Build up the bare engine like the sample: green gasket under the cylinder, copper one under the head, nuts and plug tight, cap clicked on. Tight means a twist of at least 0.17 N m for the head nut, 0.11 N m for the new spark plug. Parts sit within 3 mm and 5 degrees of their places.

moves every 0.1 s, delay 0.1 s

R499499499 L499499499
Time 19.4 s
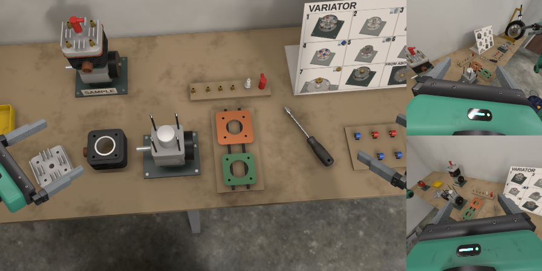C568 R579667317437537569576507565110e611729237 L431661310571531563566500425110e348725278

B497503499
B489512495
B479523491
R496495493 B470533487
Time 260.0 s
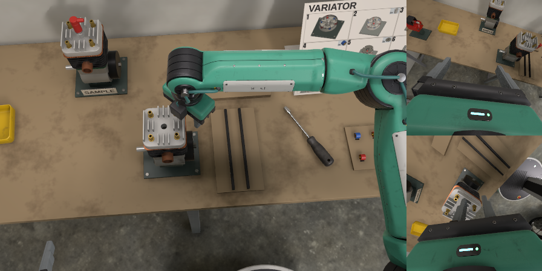C568 R489709345501600500583499444036e580650337 L407685266485564575598500519110e399721168

R540521536500445501500e535521512
R538522535501446500500
R537524536501446500500
R536525537500445500500
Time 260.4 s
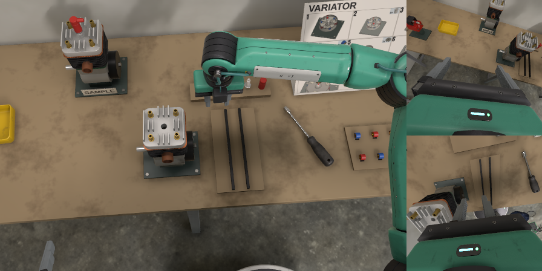C568 R505718360500600501598500518036e595659342 L407685266485564575598500519110e399721167

R535526538500445500500
R533528537500446500500
R531529537500446501500e517520503
R528532537500447501500
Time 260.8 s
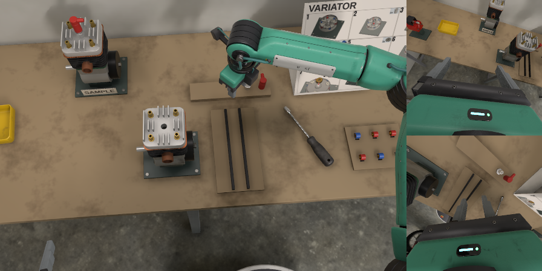C568 R519729376500600500557500582036e606670344 L407685266485564575598500519110e399721167

R525533538501450500500
R520536536501461500500
R514534533500474500500
R509528525500486500500
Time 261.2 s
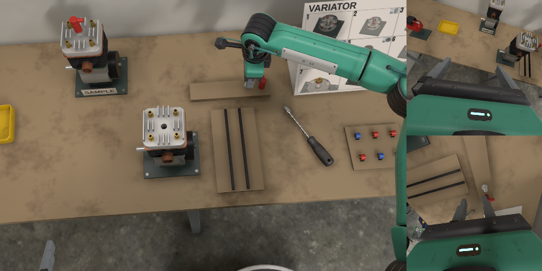C568 R528744391500600499498501600036e610678346 L407685266485564575598500519110e399721167

R505520517501494500500
R502513508
R500509502
R500506499
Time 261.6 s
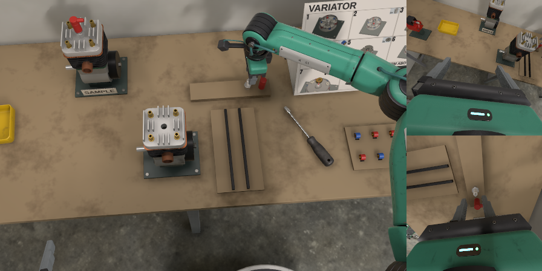C568 R530752398500600500489500599036e607684346 L407685266485564575598500519110e399721167

R501504499
R501502500
R500501500
R500500499
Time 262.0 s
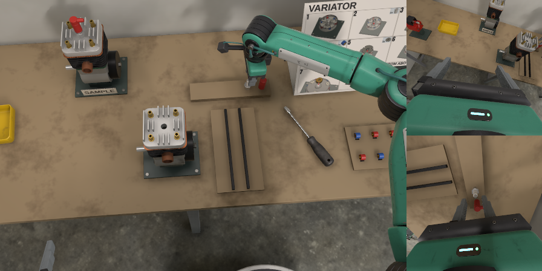C568 R530754398500600500489500599036e607685346 L407685266485564575598500519110e399721167

hold
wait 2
R500508500500502500500
R499517501500503500500
R498524501500503500500
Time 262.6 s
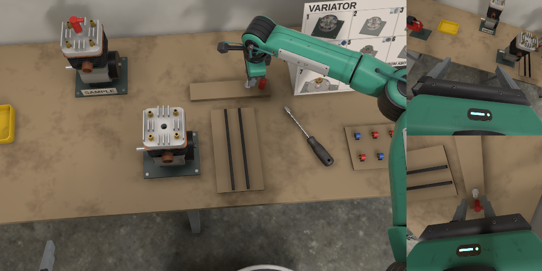C568 R530754398500600500489500599036e607685346 L407685266485564575598500519110e399721167

R498522501500502501500
R500518500500502501500
R501512500
R501506499
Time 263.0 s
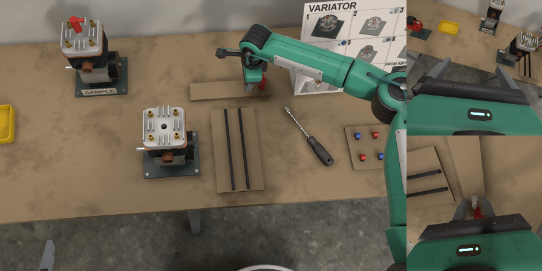C568 R529765399500600500493500600036e605690347 L407685266485564575598500519110e399721167

R500502499
hold
R501500500500500500464
hold
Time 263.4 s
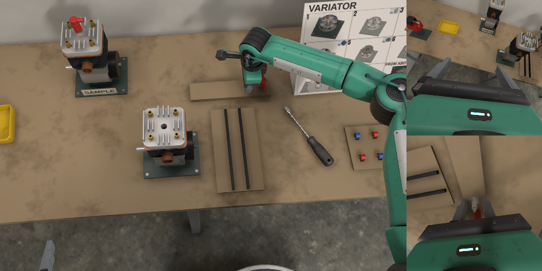C568 R529767399500600500494500600036e605691347 L407685266485564575598500519110e399721167

R501499499
hold
hold
hold
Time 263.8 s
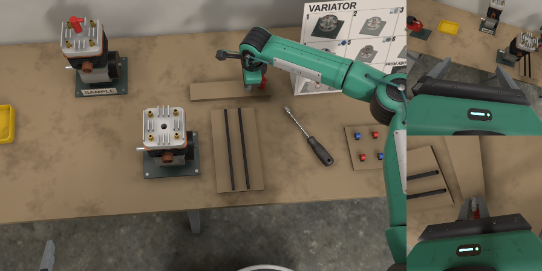C568 R529767399500600500494500600020e605691347 L407685266485564575598500519110e399721167

R501490499
R501479498500498500500
R500468495500490500500e502484499
R499461490500480500500e503481499
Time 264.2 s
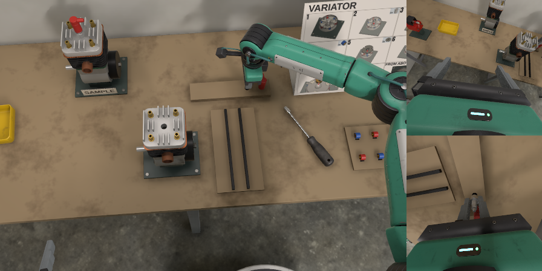C568 R529761398500600500491500600020e605689347 L407685266485564575598500519110e399721167

R497455484500470500500e505479498
R495453479500463500500
R490452476500459500500
R486453475500459500500
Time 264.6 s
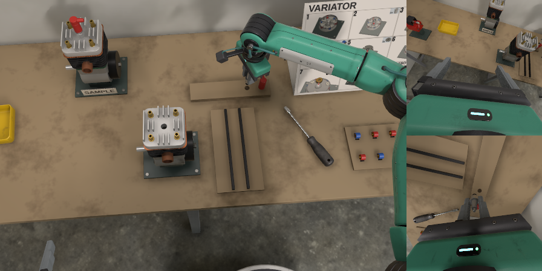C568 R527743392500600500449500586020e609681346 L407685266485564575598500519110e399721167

R482456474500459500500
R479458472500459500500
R476462471500459500500
R473463470500459500500
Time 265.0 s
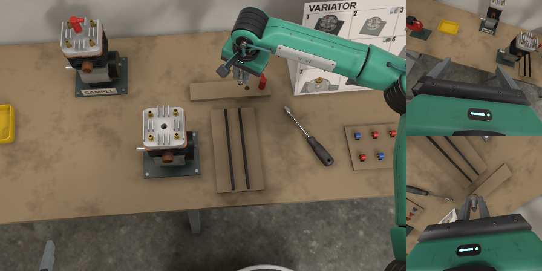C568 R520728382500600500413500549020e607674345 L407685266485564575598500519110e399721167

R471467470500459500500e475483497
R469469470500459500500e470485497
R466472470500459500500e467488496
R465475470500459500500
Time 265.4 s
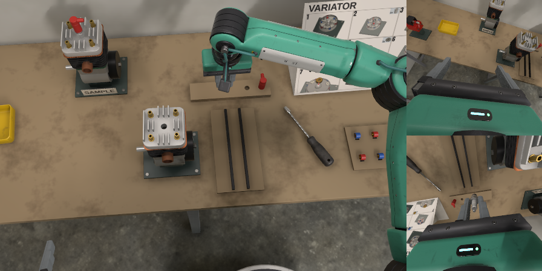C568 R506712369500600500401500484020e597667344 L407685266485564575598500519110e399721168

R463477470500459500500
R462479470500459500500
R460483470500461500500
R460486470500464500500
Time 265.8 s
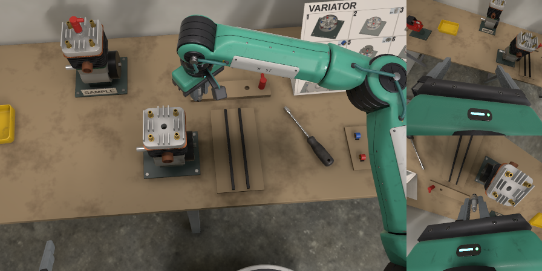C568 R490703357501600500427500432020e583664342 L407685266485564575598500519110e399721168

R460491471500473501500
R464497474500483501500
R472503480500492500500
R482505487
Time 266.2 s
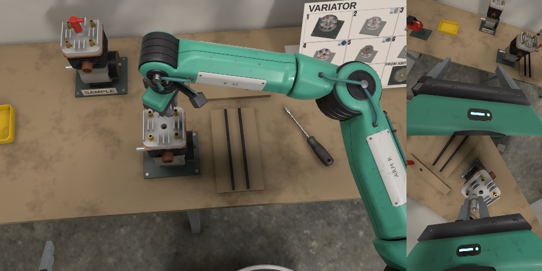C568 R475701347501600500453500412020e566662337 L407685266485564575598500519110e399721168

R492507494500500501500e490502497
R499507498e497502500
R502506500
R502505500
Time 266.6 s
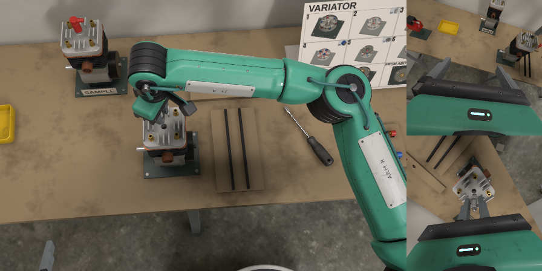C568 R469704343500600500455500411020e562663336 L407685266485564575598500519110e399721168

R501503500
R501501499
R502500499
hold
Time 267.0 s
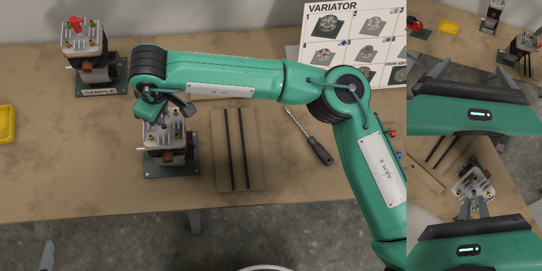C568 R469705343500600500455500411020e562664336 L407685266485564575598500519110e399721167

R502499500
hold
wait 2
R501501500
R501503500501500499500
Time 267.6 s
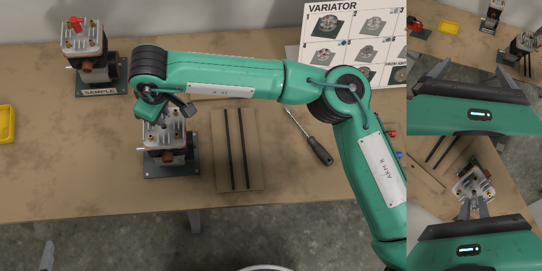C568 R469706343500600500455500411020e562664336 L407685266485564575598500519110e399721167

R502505500
R502504500
R502504500
R501504500
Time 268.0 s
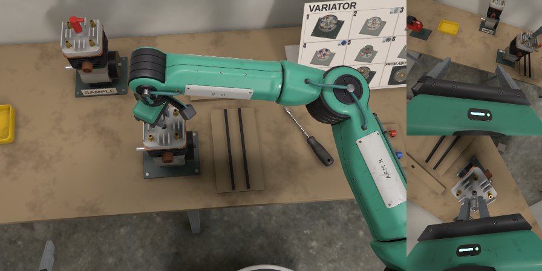C568 R469708343501600501455501411020e561665336 L407685266485564575598500519110e399721167

R501504500
R501504499
R502505499
R502505499
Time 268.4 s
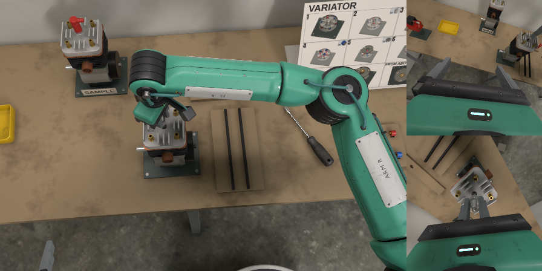C568 R469710343501600501455501411020e561666336 L407685266485564575598500519110e399721167

R502504500
R502504500
R502505500
R501499500
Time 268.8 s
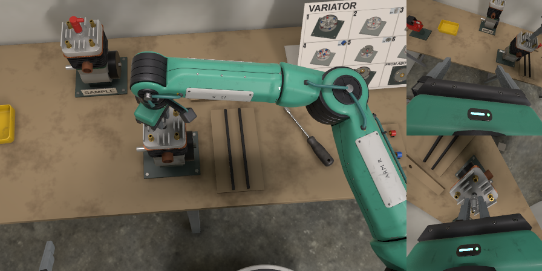C568 R469711343501600501455501411020e562666337 L407685265485564575598500519110e399721167

hold
hold
hold
hold
